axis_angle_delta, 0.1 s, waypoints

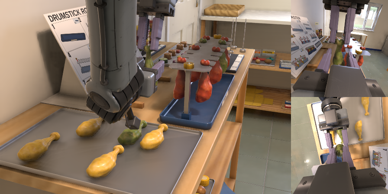R 274 93 217, -4 34 -94, 99 10 0, 21. L 269 95 168, 10 -99 6, -99 -10 -6, 45. Base. Camera -89 808 397, 43 -83 -36, -89 -46 0

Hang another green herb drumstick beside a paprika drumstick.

right position: 0.2 -1.5 -0.3; rotation: 0.82 0.56 0.13 0.2; gripper: 1.6
left position: -0.2 2.4 -0.4; rotation: -0.06 -0.07 1.00 0.3
base: 0.0 0.0 0.0
